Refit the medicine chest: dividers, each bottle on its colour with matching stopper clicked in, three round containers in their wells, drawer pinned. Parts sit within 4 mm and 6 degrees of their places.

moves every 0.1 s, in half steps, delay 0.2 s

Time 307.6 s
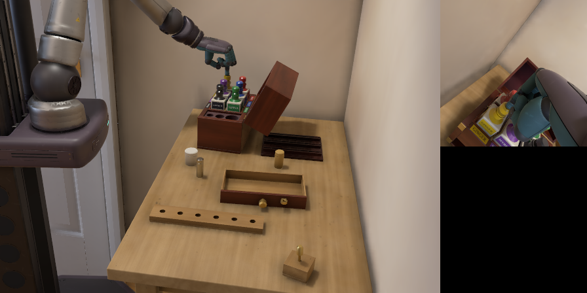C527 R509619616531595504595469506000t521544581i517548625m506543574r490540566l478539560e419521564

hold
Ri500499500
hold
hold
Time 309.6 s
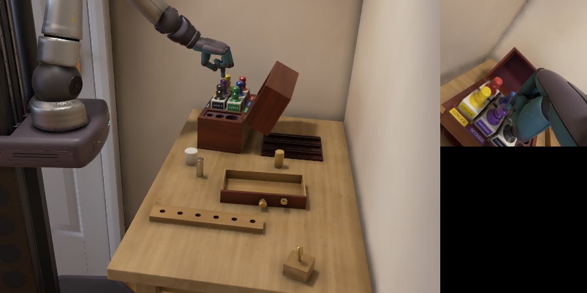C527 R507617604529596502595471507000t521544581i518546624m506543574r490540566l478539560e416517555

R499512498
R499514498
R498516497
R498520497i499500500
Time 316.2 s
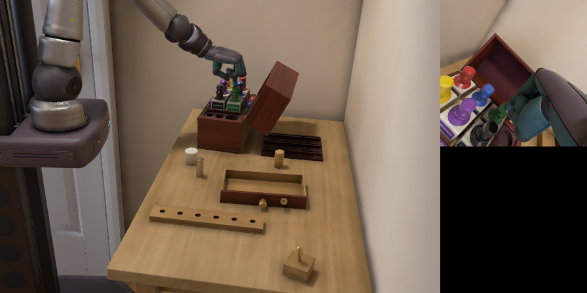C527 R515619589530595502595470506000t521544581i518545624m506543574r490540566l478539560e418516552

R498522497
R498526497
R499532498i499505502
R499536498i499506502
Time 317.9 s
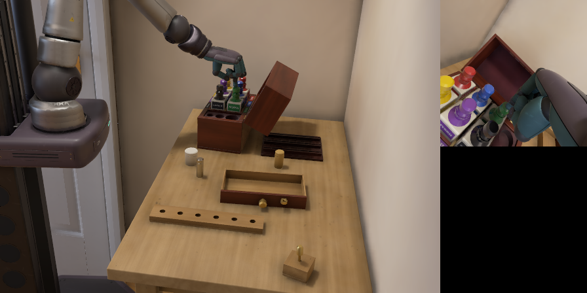C527 R515619589530595502595470507000t521544581i517547624m506543574r490540566l478539560e418516552

R515498557i500498499
R514502555
R509502537
Ri500499500
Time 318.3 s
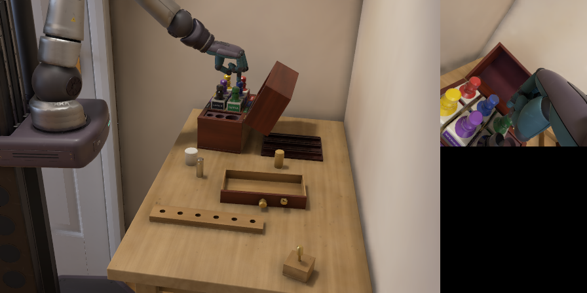C527 R518617597530595501595470507000t521544581i517549625m506543574r490540566l478539560e420518556

hold
hold
hold
R497502499501500502500
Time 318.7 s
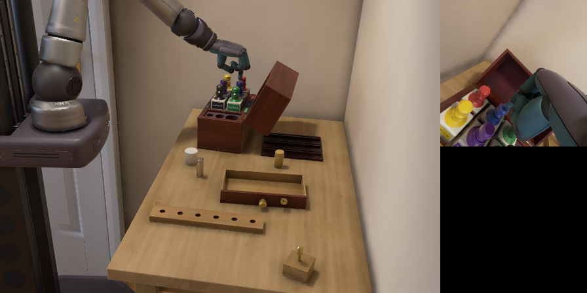C527 R519617601530595501595470507000t521544581i517548625m506543574r490540566l478539560e421519557

R497504499
R497508499503502501500
R499510498
R499512498
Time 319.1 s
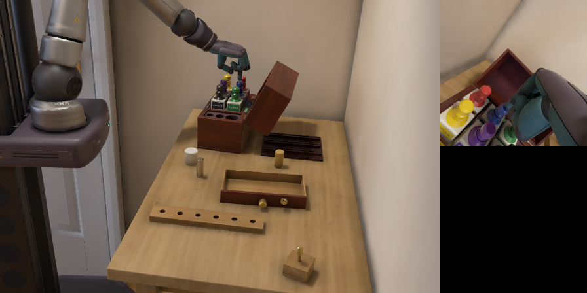C527 R519618601529596502595471506000t521544581i517548624m506543574r490540566l478539560e421519558

R499512498
R498516497
R498520497
R498524497
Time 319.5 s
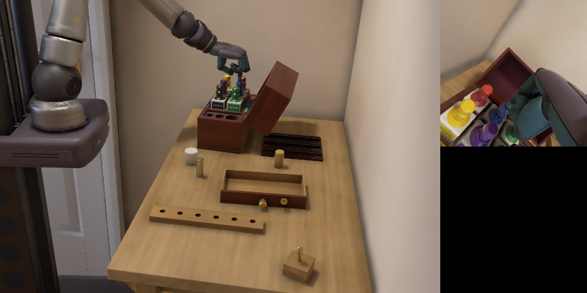C527 R519619601530595503595470506000t521544581i517548625m506543574r490540566l478539560e422519559

R498528497
R499534498
R499538498498498504500
R499542498
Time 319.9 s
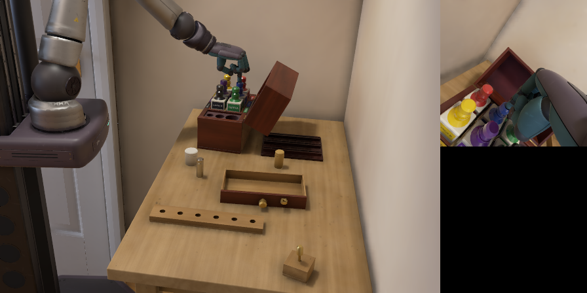C527 R519619601531595503595469505000t521544581i517548625m506543574r490540566l478539560e422520560

R499548498
R504502500500500500500
R502502499498500504500
hold
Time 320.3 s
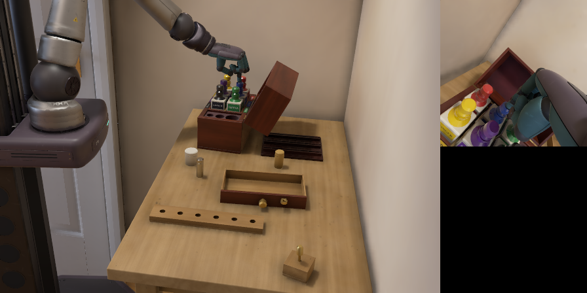C527 R518619601532595504595468506000t521544581i517549625m506543574r490540566l478539560e422520560

hold
R499504498
hold
hold
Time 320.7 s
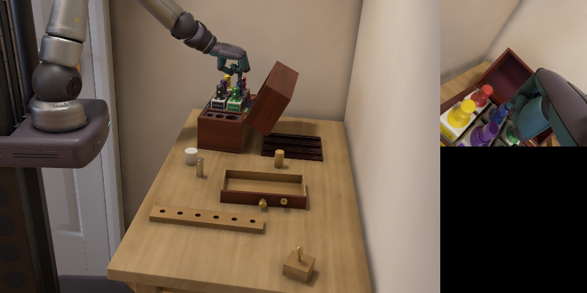C527 R519619601530595503595469506000t521544581i517547624m506543574r490540566l478539560e422519559

R498496497499500503500i500501500
R498488497
R498484497
hold
Ri500502501
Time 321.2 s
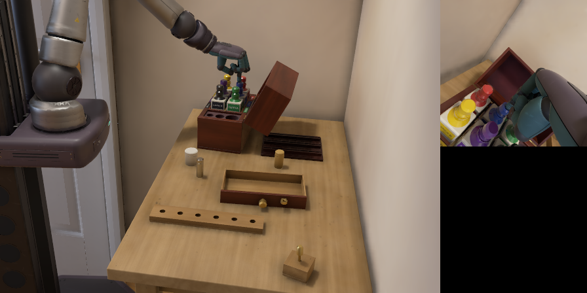C527 R519617601529596503595471506000t521544581i518546624m506543574r490540566l478539560e421519558

hold
hold
R493490497
R485482495
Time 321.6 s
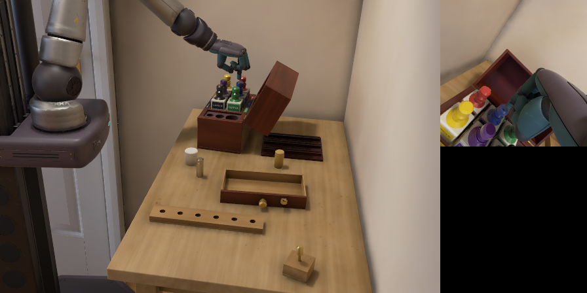C527 R519617601529596503595471506000t521544581i518547624m506543574r490540566l478539560e421519557

R474482493
R469488492
R474496493
R487498494
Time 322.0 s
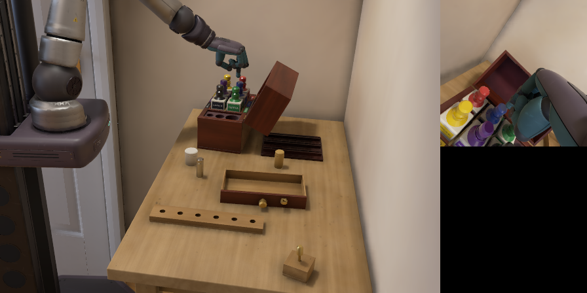C527 R516615600529596503595471506000t521544581i518548625m506543574r490540566l478539560e419517554

hold
hold
hold
Rt499500507i499509502m500500504
Rt498492529i500528505m499504522
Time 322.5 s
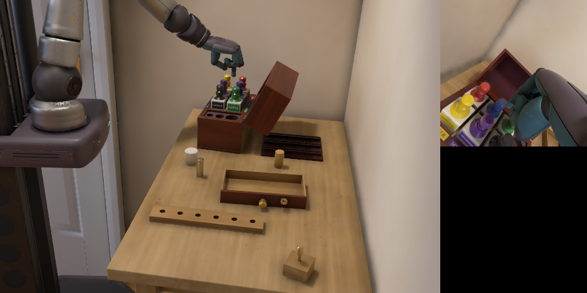C527 R514614600529596503595471506000t521544581i518548625m506543574r490540566l478539560e418517553

Rt495468542i503546502m499525542
Rt495450534i504545499m500549544l501500500
Rt497456516i506529497m501557528
Rt499472501i504520495m501537508
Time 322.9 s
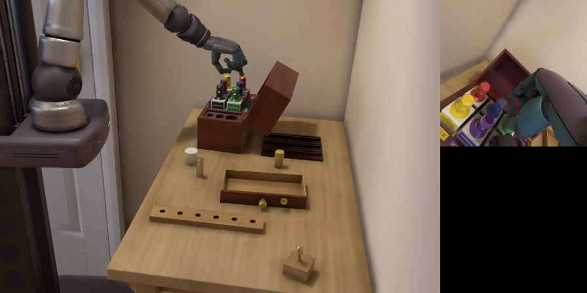C527 R514614600529596503595471506043t517517622i519586629m505565616r490540566l478539560e418517553

Rt499487498i503511497m501519501
hold
Rm500504500
R497496495t500506501i500494500m500494499
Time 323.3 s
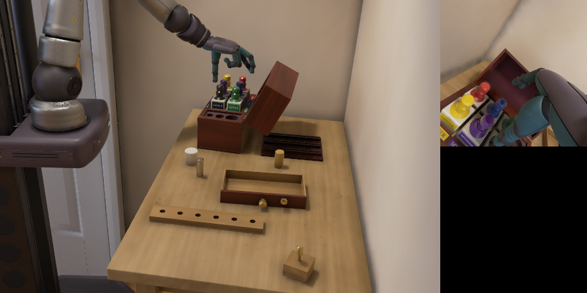C527 R514614600529596503595471506096t515488623i524604625m506605626r490540566l478539560e418517553

R491484486501504502500t500516502i500488501m500488500
R486474471502510503500t500516501i500487500m500488500
R476486444504522507500t500512500i500488500m500487500
R466510417506532510500t500509500i500488500m500488500
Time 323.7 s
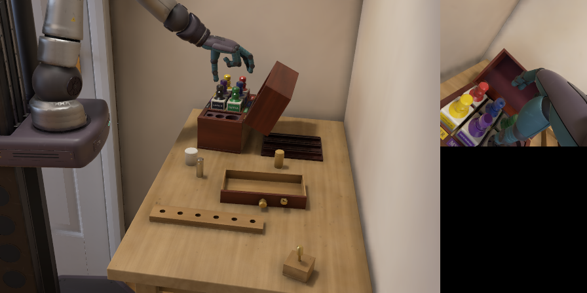C527 R513612598528596503596471504078t515501625i524593625m506595625r490540566l478539560e417516550

R459536403509538514500t500513500i500488500m500488500
R458552396509540514500i500490500m500488500
R460556395507540515500t500504500i500499500m500499500r500500499l501500499
R462554396507540515500t500501500i500497500m500496500l501500500
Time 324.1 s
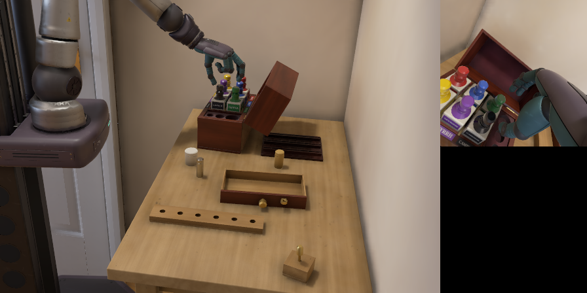C527 R507617583522597502596478483050t515515625i524579625m506581625r490540566l478539560e414514545

R464548395506542513500t500501500
R467544393504542514500t500507499i500494499m500494499r500500498l500500499
R470540393504542514500t500502500i500499500m500499500r500500501l499500500
R475536393502542515500t500507499i500496500m500497500r500500499l500500499
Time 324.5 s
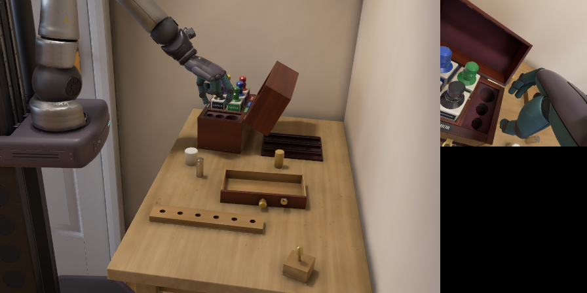C527 R500626565515599501590487459044t515517625i524576625m506576625r490540565l479539559e414514543

R476532395501542513500t500498500i500501500m500500501r500500501l500500501
R477532394501542513500i500501500
R477538394500540512500m500501500
R479546400500538512500
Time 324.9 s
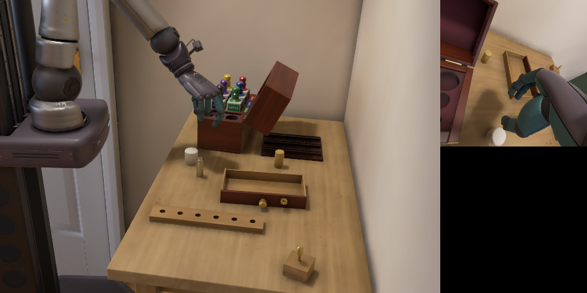C527 R496632547506600500578495437041t515519624i524575625m506575626r490540566l478539560e416514542

R483552421499530510500
R488552448500520507500
R495536473499510503500
R497518488
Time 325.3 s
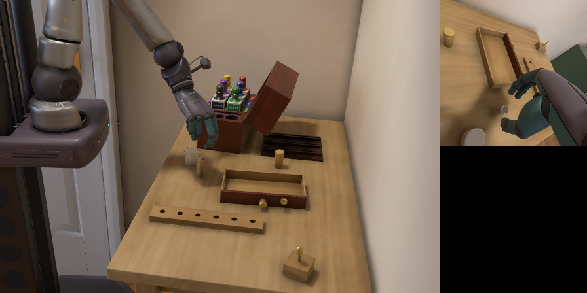C527 R492641532500600500564500423043t515518624i524576625m506576625r490540566l478539560e423516547

hold
hold
hold
hold
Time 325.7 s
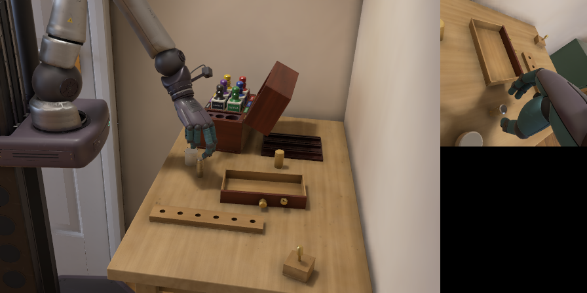C527 R492643531500600500563500422043t515518624i524576625m506576625r490540566l478539560e425517549

hold
R500500500
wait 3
R497514499t500505500i500495500m500495500
R497530499
R496542498t500505500m500495500
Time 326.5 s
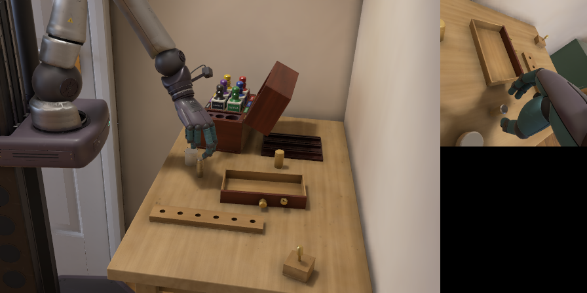C527 R492643531500600500563500422043t515518624i524575625m506576625r490540566l478539560e426517550

R498540497t500504500i500495500m500495500
R498526497t500504500m500495500e522520538
Rt500504500i500495500m500495500
Rt500504500i500495500m500495500
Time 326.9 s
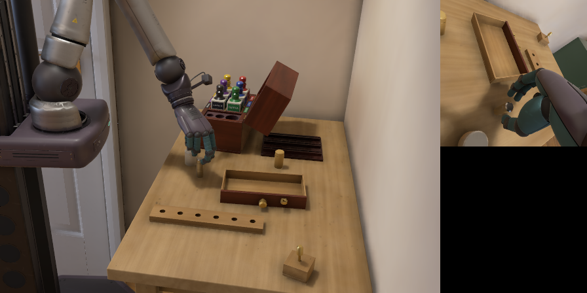C527 R492651531500600500563500422028t515524624i524568625m506568625r490540566l478539560e431521558

Rt500504500i500495500m500495500
Rt500504500i500495500m500495500
Rt500504500i500495500m500495500
R499500498t500504500i500495500m500495500
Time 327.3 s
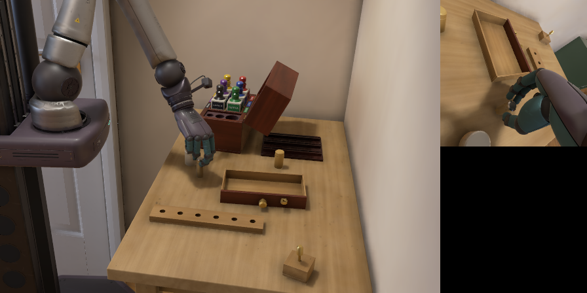C527 R492651531500600500563500422018t515529624i524562625m506562625r490540566l478539560e432522559

Rt500504500i500495500m500497500
Rt499500500i500495500m500500499
R497498499t500508498i499497499m500496498l501500499
R497490499t501516495i498495497m500492496r500500497l501500497
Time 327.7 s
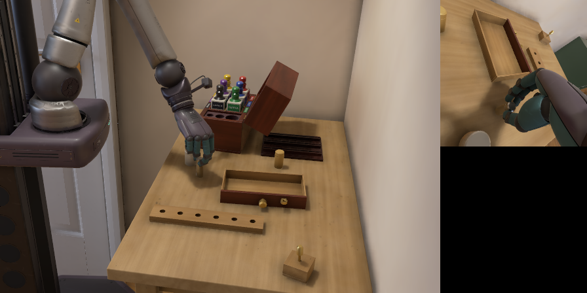C527 R492651531500600500563500422013t515530625i524558626m506559626r490540566l478539560e432522559

R496480498t502516495
R498472497i499494497r500500497
R498472497t501513496m499493497r500500497l501501497
R499480498
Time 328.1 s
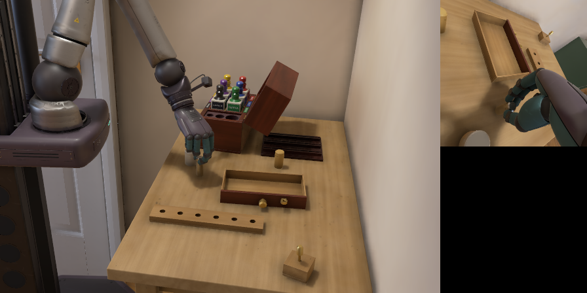C527 R492649531500600500563500422011t515532624i523558625m507559625r490540563l479539557e429520556

Rr500500497
Rr500500497l500500498
hold
Rr500501497l500500498
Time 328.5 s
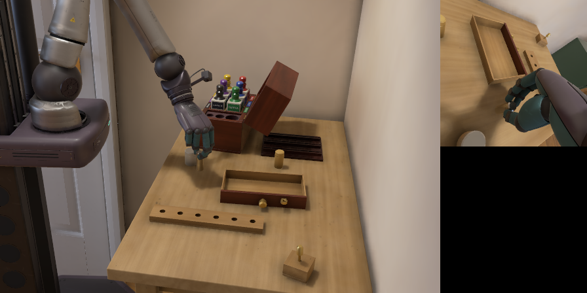C527 R492646531500600500563500422011t515532624i524558625m506558625r490540560l479540554e427518553

hold
R499488503
R501468509500502500500r499501499l500501499
R502448529
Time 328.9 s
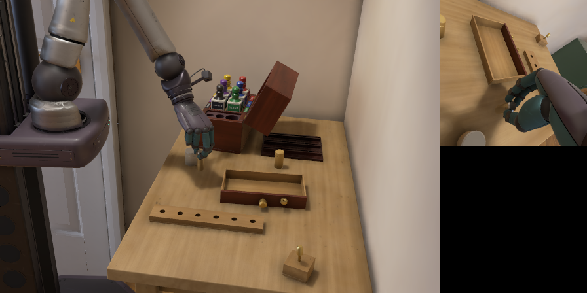C527 R492646531500600500563500422011t515532624i524558625m506558625r490541557l479540552e427518553

R507432555501502502500
R508430580499502503500r500502499l500501499
R511432595t501514495
R510438602499502503500t501516495i498492498m500492497
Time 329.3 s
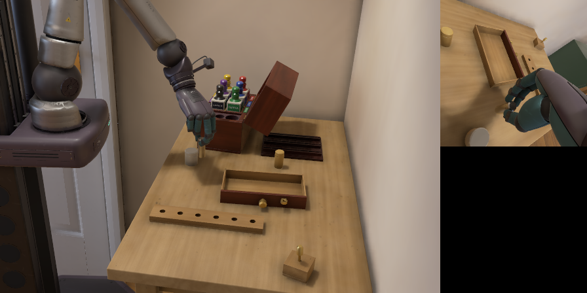C527 R494634542499600499562500421011t515532624i524558625m506558625r490542556l478542551e420515546

R511444607499502503500t501518494i498491497m500491496
R510448610499504503500t501519494m500490496
R511452611
R510464610499502503500
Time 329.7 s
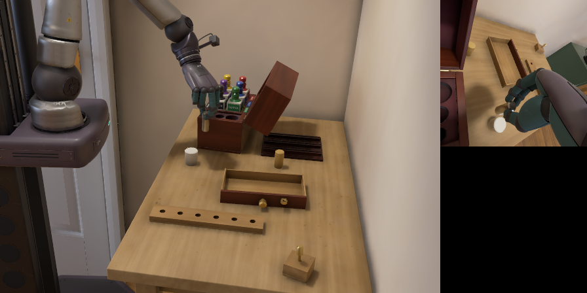C527 R496625558498600499561500421010t515533624i524558625m506558625r490543556l478542551e419515548

R510482605499502503500
R509506585499502503500
R504526552
R501532523
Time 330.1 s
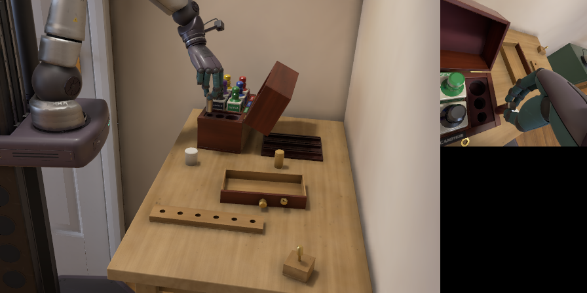C527 R498621577496600498560500420010t515533624i524558625m506558625r490543556l478542551e422518556

hold
R499508498
hold
hold
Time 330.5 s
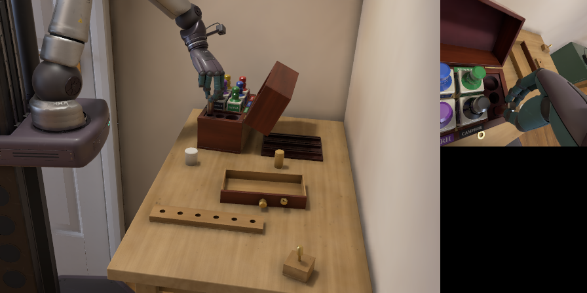C527 R498626580496600498559501420010t515533624i524558625m506558625r490543556l478542551e425520559

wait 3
R497500499
R497504502498500497500
R497508502
R497510499
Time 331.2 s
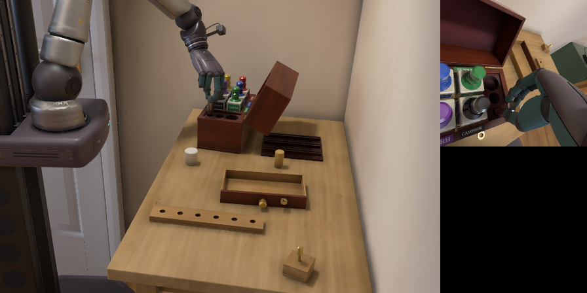C527 R498626580497600498559500420010t515533624i524558625m506558625r490543556l478542551e425520560

R499510498
R498512497
R497512499
R497512499
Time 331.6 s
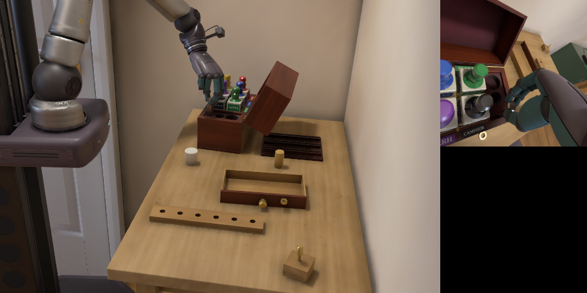C527 R498628580498600497559499420010t515533624i524558625m506558625r490543556l478542551e425521561

R497510499
R499510498
R499510498
R499510498
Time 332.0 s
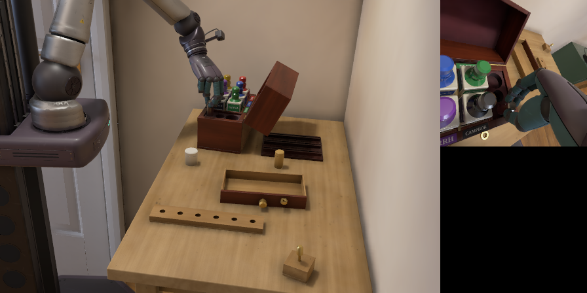C527 R498630580497600497559499420010t515533624i524558625m506558625r490543556l478542551e426521562

R498508497
hold
hold
R499498498
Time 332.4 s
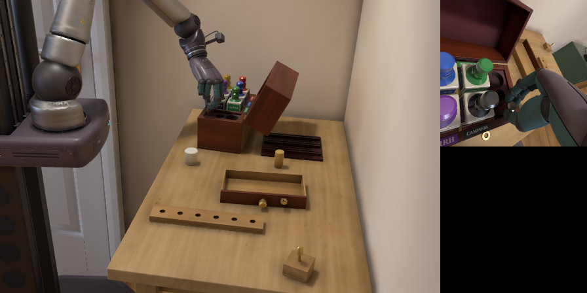C527 R498632580498600497559499420010t515533624i524558625m506558625r490543556l478542551e426522563

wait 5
Rt501510497i499496499m500495498
Rt500501500i500499500m500499500
Rt500498500i500502500m500502500
Rt500496500i500504500m500504500
Rt500495500i500507500m500507500r500499502l500499501
Ri500507500m500507500r500497504l501497503
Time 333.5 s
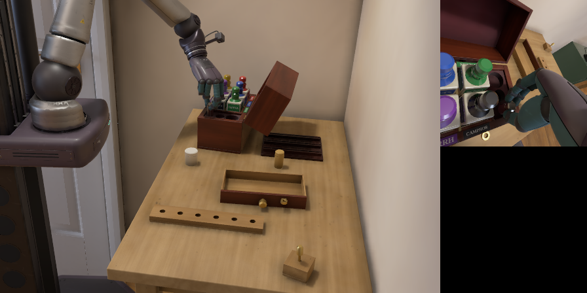C527 R498631580498600497559499420015t515530624i524560625m507561626r490543556l478542551e426522563

Rt500499500i500504500m500504500r500499505l500499504
Ri500501500m500501500r500499503l500499503
Rm500499500r500500502l501500505
Rr500500502
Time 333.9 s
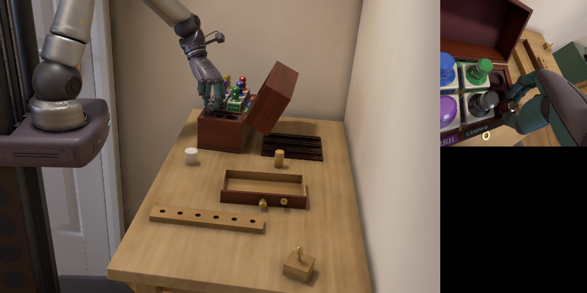C527 R498632580498600497559499420024t515527624i524566625m507567626r490541561l478540555e426522563

Rr500500502l501500504
Rr500500502
Rr500500502
Rr500500502
R499496498t500495500i500506500m500506500r500500502
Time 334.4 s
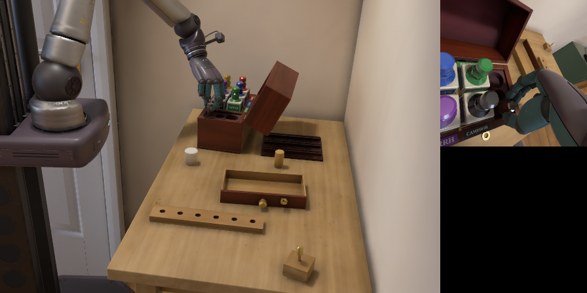C527 R498632580498600497559499420024t515527624i524566625m507566626r490541565l479540559e426522563

R498476497t500487500i500513500m500513500
R503452493500498500500t500488500r500499501
R519434474504490500500
R541428448512478500500
R560434426517470501500
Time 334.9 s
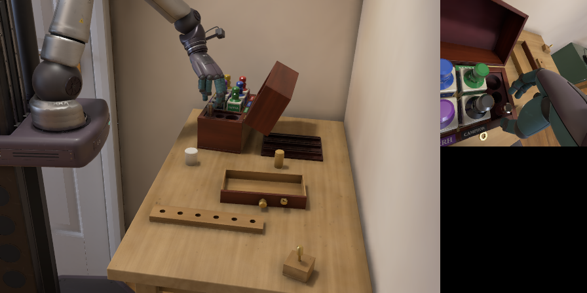C527 R499625579498600497561499421048t515516625i524578625m507578626r490540566l479540560e424520559

R572446412521464499500
R577462408522460498500
R578476410523458495500
R576488418523458495500
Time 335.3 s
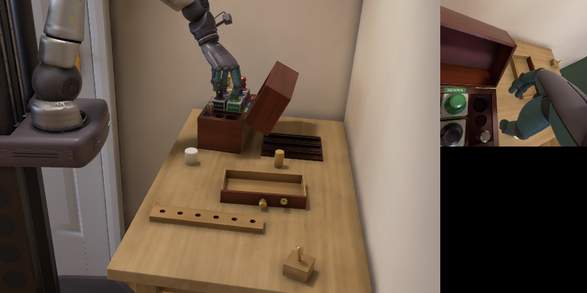C527 R512615564497599510578509438049t515515624i524579625m507579626r490540566l479540560e421515545

R573502425522460493500
R570516432522460491500
R567530438523460488500
R564542445523460488500e574518441
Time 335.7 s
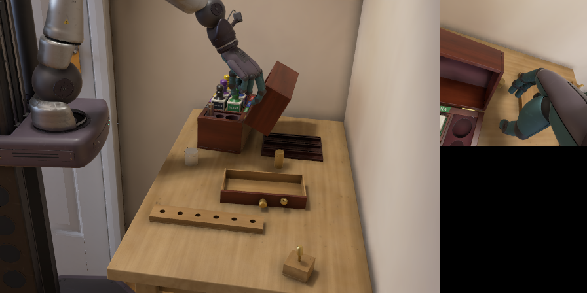C527 R525616552496597523591513460049t515515624i524579625m507579626r490540566l479540560e426515538

R563552453523462488500e586526422
R561566459522462486500e594540398
R560576464524462485500e600558363
R559586470525464484500e599582331
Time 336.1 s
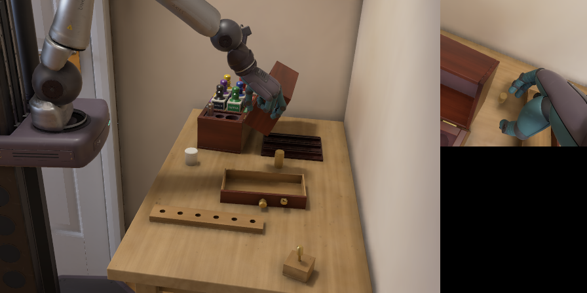C527 R535624545496594533598511481049t515515624i524579625m507579626r490540566l479540560e440519526

R555592479524464482500e592608313
R543586494521472484500
R528574506516482488500
R513548513510490494500
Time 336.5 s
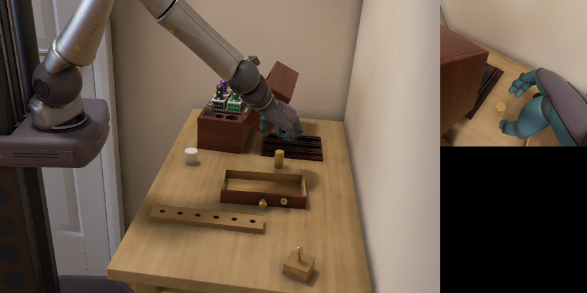C527 R546641541496590544600502504049t515515624i524579625m507579626r490540566l479540560e456535498

hold
hold
hold
hold
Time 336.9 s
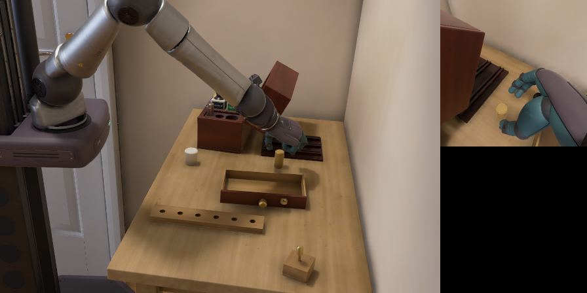C527 R547646542497588547600500507049t515515624i524579625m507579626r490540566l479540560e460543490

hold
hold
hold
R497500502
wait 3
R497510507t500506500i500495500m500494500
R497524514
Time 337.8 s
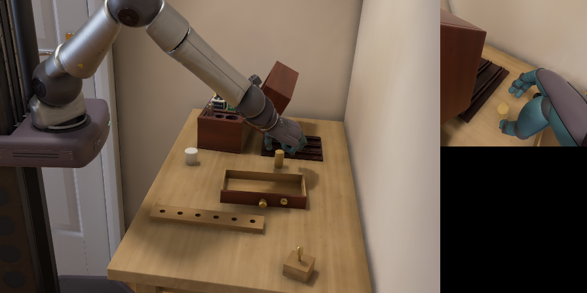C527 R547646543497588547600500507049t515515624i524579625m507579626r490540566l479540560e460543490

R496534519i500495500m500494500
R497532518t500505500i500495500m500494500
R496522512i500494500m500494500
Rt500504500i500495500m500494500
